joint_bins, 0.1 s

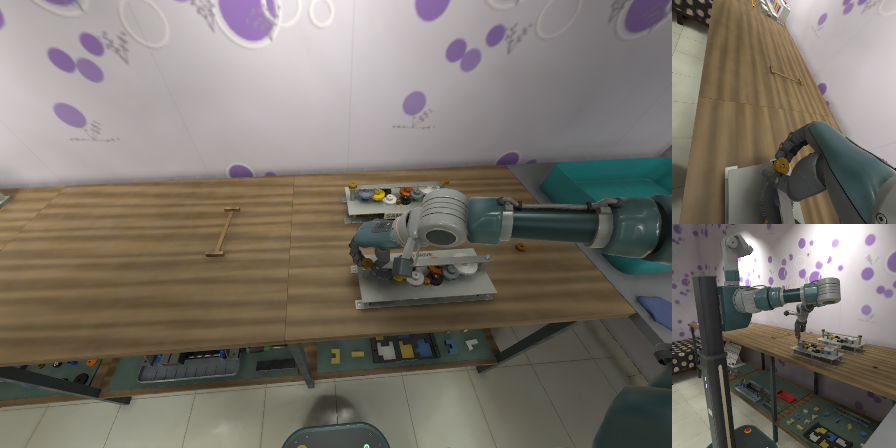R joints 104 62 -120 127 74 -36 19, 437 -103 110, -1 0 -100, 61 79 0, 17, tips 14 31 124, 23 61 125, 7 64 125, -10 42 56, -22 42 51. Torso joints 671. Base. Camera 131 -10 590, 67 -5 -74, -7 -100 0

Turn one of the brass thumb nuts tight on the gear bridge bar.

108 128 148 137 98 103 174 5 127 123 130 129 129 129 128 130 129 128 128 128 128 128 128 129 128 128 128
